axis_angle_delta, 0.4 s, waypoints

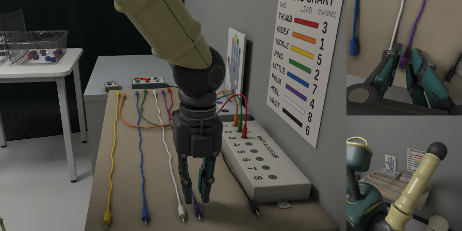R 707 -33 846, 0 0 -100, 98 22 0, 19. Base. Camera 718 -573 1219, -9 92 -38, 100 10 0

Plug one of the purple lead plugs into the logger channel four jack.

position: 0.2 0.1 -2.8; rotation: 0.54 -0.84 0.02 0.1
base: 0.0 0.0 0.0
